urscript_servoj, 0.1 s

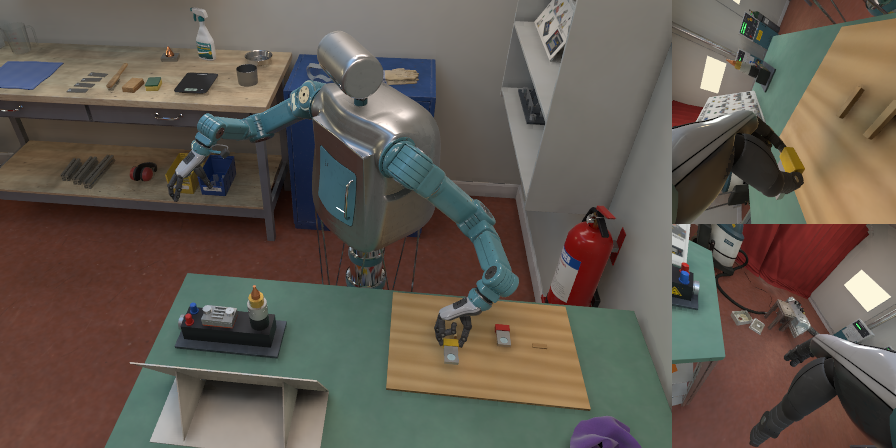R joints 29 47 -15 119 40 -90 31, 472 -314 223, 0 0 -100, 100 0 0, 96, tips 15 -12 123, 21 106 124, 4 106 125. L joints -41 9 72 114 84 -84 -100, 99 529 92, 23 29 -93, -77 64 1, 21, tips 15 -22 124, 14 -70 125, 6 -44 63. Torso joints 424. Base. Camera 850 1172 1283, -41 -66 -64, -84 54 -1
servoj([0.5023, 0.8273, -0.2691, 2.0812, 0.6997, -1.5646, 0.5418]) # right
rq_move(0) # right
set_thumb([0.015, -0.012, 0.123]) # right
set_index([0.021, 0.106, 0.124]) # right
set_middle([0.004, 0.106, 0.125]) # right
servoj([-0.7213, 0.1484, 1.2635, 1.9861, 1.4604, -1.4656, -1.7460]) # left
rq_move(200) # left
set_thumb([0.015, -0.022, 0.124]) # left
set_index([0.014, -0.070, 0.125]) # left
set_middle([0.006, -0.044, 0.063]) # left
set_torso([0.424])
set_base([0.000, 0.000, 0.0000])

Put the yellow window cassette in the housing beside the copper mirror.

servoj([-0.6599, 0.1439, 1.1485, 2.0998, 1.3500, -1.4191, -1.6144]) # left
rq_move(240) # left
set_thumb([0.017, -0.047, 0.117]) # left
set_index([0.018, -0.046, 0.117]) # left
set_base([0.000, 0.000, -0.0001])
